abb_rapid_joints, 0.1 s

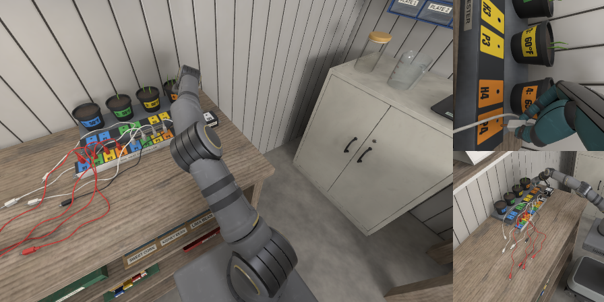R joints -14 53 -47 56 59 38 -78, 715 -104 87, 29 -47 -84, 86 51 1, 1, tips 10 29 105, 14 47 106, 5 38 53. Torso joints 481. Base. Head -30 49. Camera 8 119 571, 57 -34 -75, -51 -86 0
MoveAbsJ [-13.7,53.1,-46.6,56.4,59.1,37.9,-78.2], vmax, fine, tool0;
g_MoveTo 1.2;
Set_thumb [10.0,28.6,104.6];
Set_index [13.9,46.6,105.7];
Set_middle [5.4,38.3,52.9];
Set_torso [481.2];
Set_base [0.0,0.0,0.0];
Set_head [-30.5,48.7];

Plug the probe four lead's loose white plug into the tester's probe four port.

MoveAbsJ [-12.3,48.4,-40.5,64.0,66.1,32.2,-87.0], vmax, fine, tool0;
g_MoveTo 0.1;
Set_thumb [15.6,51.7,95.5];
Set_index [17.6,25.5,95.4];
Set_middle [5.4,38.2,52.7];
Set_base [0.0,-0.1,0.0];
